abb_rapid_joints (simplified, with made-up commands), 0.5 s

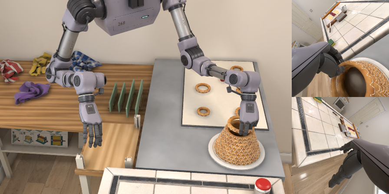R joints -20 22 135 -1 -79 9, 360 -379 252, 0 -29 -96, 100 0 0, 96, tips 15 -12 123, 26 105 124, 5 106 125, -16 106 122, -40 102 103. L joints 29 0 75 20 -77 -38, 609 211 175, -5 4 -100, -78 62 6, 9, tips 15 -36 123, 22 -60 124, 5 -59 124, -12 -43 56, -28 -40 51. Torso joints 717. Base. Camera 1443 -761 1253, -70 41 -59, 53 85 -3
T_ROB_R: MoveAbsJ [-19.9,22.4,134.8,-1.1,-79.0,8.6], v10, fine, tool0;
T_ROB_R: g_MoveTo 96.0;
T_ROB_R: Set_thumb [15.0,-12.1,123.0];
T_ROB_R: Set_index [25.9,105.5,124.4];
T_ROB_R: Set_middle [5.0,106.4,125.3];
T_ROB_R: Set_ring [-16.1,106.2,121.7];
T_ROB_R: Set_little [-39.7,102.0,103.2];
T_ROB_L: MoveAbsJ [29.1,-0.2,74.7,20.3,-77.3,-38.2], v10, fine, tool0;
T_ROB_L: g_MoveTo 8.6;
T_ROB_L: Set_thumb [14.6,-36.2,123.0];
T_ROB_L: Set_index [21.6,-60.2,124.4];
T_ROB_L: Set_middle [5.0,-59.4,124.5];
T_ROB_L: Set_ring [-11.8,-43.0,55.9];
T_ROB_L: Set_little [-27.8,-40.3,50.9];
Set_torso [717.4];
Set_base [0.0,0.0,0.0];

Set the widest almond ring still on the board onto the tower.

T_ROB_R: Set_thumb [15.0,-12.0,123.1];
T_ROB_R: Set_index [25.9,105.4,124.4];
T_ROB_R: Set_middle [5.0,106.3,125.3];
T_ROB_R: Set_ring [-16.1,106.2,121.8];
T_ROB_L: MoveAbsJ [28.3,-0.1,73.9,20.6,-75.6,-38.8], v30, fine, tool0;
T_ROB_L: g_MoveTo 0.0;
T_ROB_L: Set_thumb [14.7,-43.4,120.8];
T_ROB_L: Set_index [21.8,-57.7,123.8];
T_ROB_L: Set_middle [5.0,-57.2,123.1];
T_ROB_L: Set_ring [-11.7,-43.2,56.0];
T_ROB_L: Set_little [-27.6,-40.5,51.0];
Set_base [-0.1,-0.2,0.0];
